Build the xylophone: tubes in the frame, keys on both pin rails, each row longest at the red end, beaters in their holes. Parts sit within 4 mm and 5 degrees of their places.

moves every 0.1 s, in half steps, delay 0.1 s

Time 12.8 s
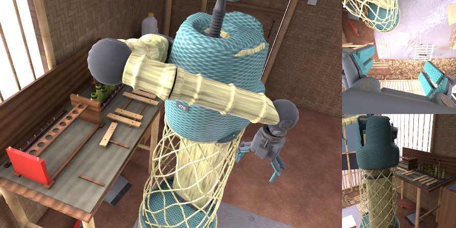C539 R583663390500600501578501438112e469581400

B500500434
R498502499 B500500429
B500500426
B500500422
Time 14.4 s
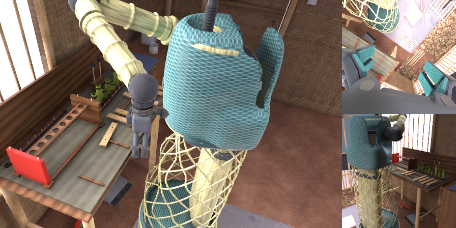C539 R486663412500600501497501400112e425581509

R501502498 B500500443
B500500447
B500500455
R501502498 B500500461
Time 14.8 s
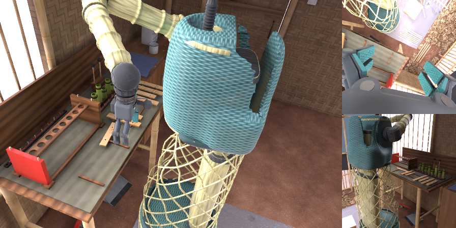C539 R473663425500600500480501402112e429581532

B500500468
B500500476
R501502498 B500500484
B500500491
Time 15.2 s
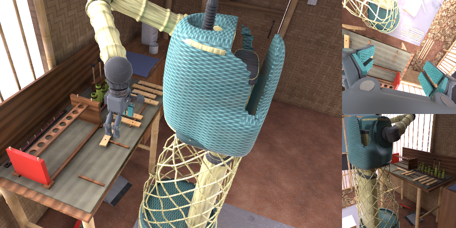C539 R467663432500600500472500404112e433581544

R501502498
hold
hold
hold
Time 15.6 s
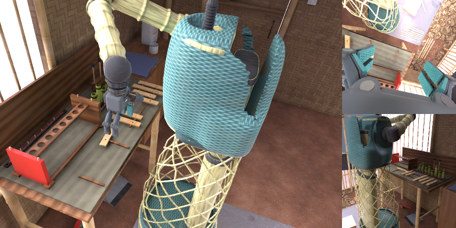C539 R466663433500600501471501404112e434581546

R497504513500502500500
R494508531500504500500
R489514560500508500500
R484518586500514500500
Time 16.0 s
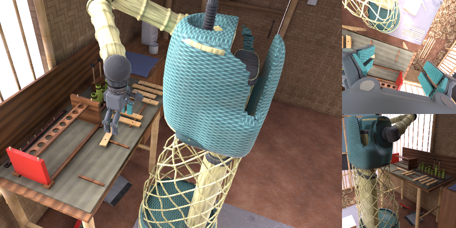C539 R465664437500600501469501405112e434581549

R481522606500518500500
R479526618500520500460
R478526622500524500460
R478526620501524498460
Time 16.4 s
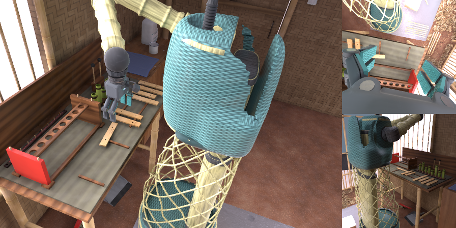C539 R461668461500600500456500410098e435581571

R477526621503526500460
R477526621502528501500
R477526621502528501500
R477526621501530498500
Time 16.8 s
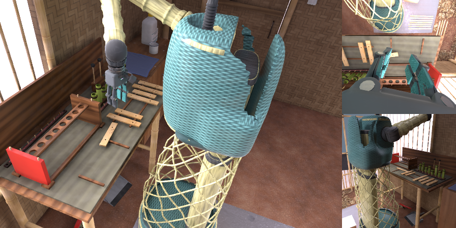C539 R456674490500600500437500423047e443582604

R477526621501530498500e558514621
R477526621502532501500e566514620
R477526621502532501500e574514613
R475526620502532501500e579516610
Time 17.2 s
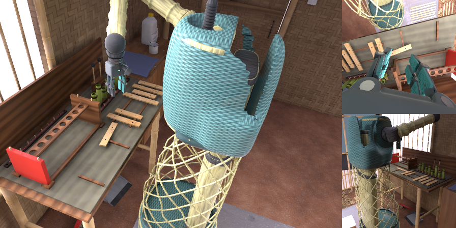C539 R451680517500600500420500440047e457586631

R476526618503532500500e583516605
R475526620503532500500e589518597
R475524620502532501500e594524591
R475524620502532501500
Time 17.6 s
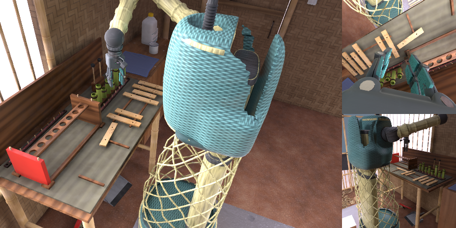C539 R446685542500600500408500460047e476592653

R476526623502534501500
R474526622502532501500
R474524622503532500500e596526562
R474524622503532500500e592528554
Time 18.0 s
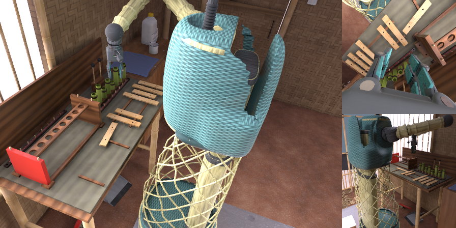C539 R442690566500600500402500480047e492597666

R474524622502530501500e588526543
R475524620502528501500e585524538
R475524620502528501500e580528534
R475524620502528501500
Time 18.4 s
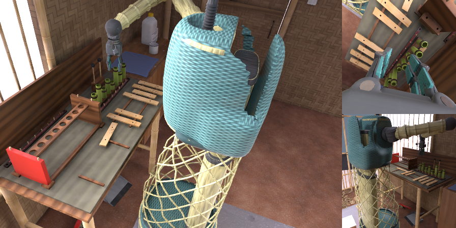C539 R436695595500600500400500505047e516605678

R474526622502526501500
R474526622503524500500
R475526620503522500500
R475528617502522501500
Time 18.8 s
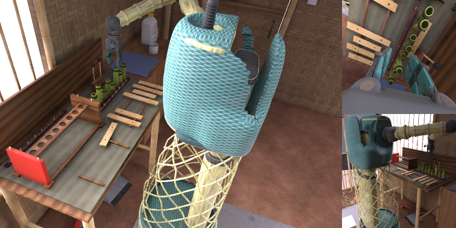C539 R432700618500600500402500522047e526609682

R479536602502518501500e529520508
R480544581502512501500e512522504
R486552550503506502500e503518502
R491552521503504502500e493510499
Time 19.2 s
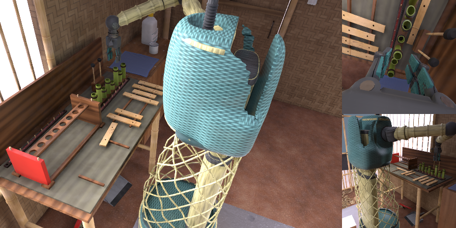C539 R428708638500600500406500533047e533614683

R499540504e491508498
R498524499e497506500
hold
hold
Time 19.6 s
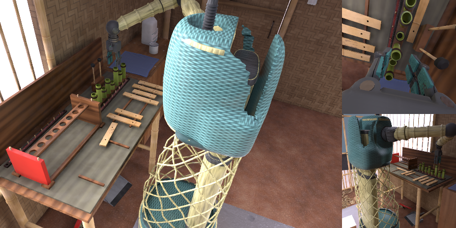C539 R428716640499600501406499534047e531616683

R498502499
hold
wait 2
R502508497
R506514499500500497500
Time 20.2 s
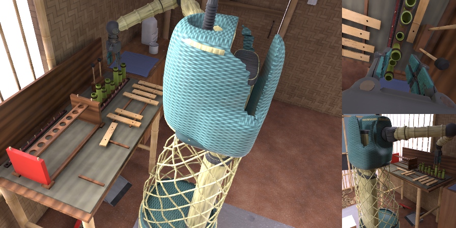C539 R428716640499600501406499534047e531616683

R508518499
R508518499500500497500
R508520499
R506522499
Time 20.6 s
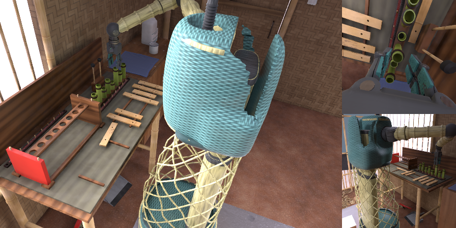C539 R429719640501600501406501534047e531617683

R504524498
R501522498
R500514497
R500506497
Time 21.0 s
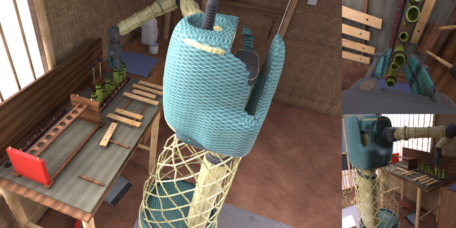C539 R430724640501600501406501534047e530618683

hold
R500500500500500500478
hold
hold
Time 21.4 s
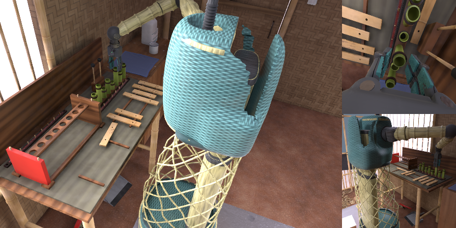C539 R430725640501600501406501534033e530618683

hold
hold
R500502497500500500494
hold
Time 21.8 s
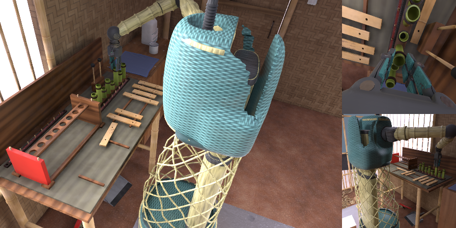C539 R430725640501600501406501534029e530618683

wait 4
R501504498
hold
hold
R501492498
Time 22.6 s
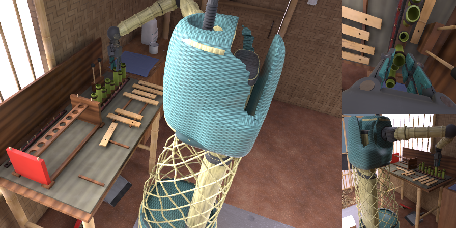C539 R430725640501600501406501534029e530618683

R501474498
R500446497
R500424497
R497406490
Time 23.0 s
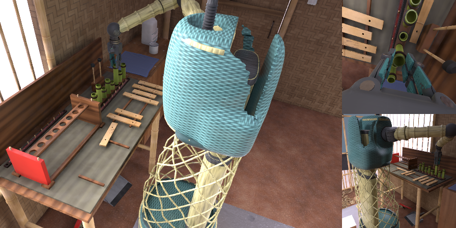C539 R430716640501600500406501534029e532617684

R495402481e511474499
R489406461e494472495
R483416444e475466490
R475424425e455460486
